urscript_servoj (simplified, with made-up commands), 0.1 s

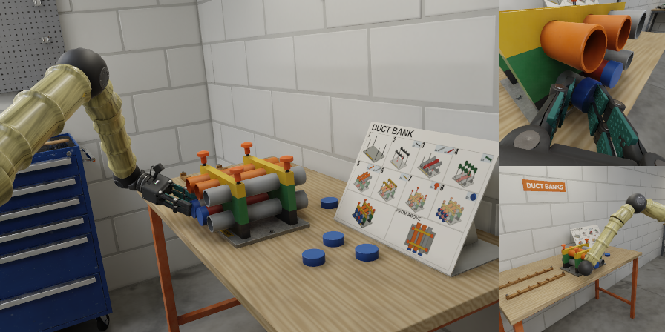R joints 116 -10 22 78 104 91 165, 847 -127 66, 11 -92 -39, -95 2 -32, 32. Torso joints 566. Base. Camera -254 -975 526, 84 48 -25, 47 -88 -10
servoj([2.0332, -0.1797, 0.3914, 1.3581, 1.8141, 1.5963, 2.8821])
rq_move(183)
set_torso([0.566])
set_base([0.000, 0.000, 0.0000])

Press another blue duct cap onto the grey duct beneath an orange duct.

servoj([2.0438, -0.1760, 0.3721, 1.4085, 1.7628, 1.5478, 2.9167])
rq_move(202)
set_base([0.000, 0.000, -0.0006])
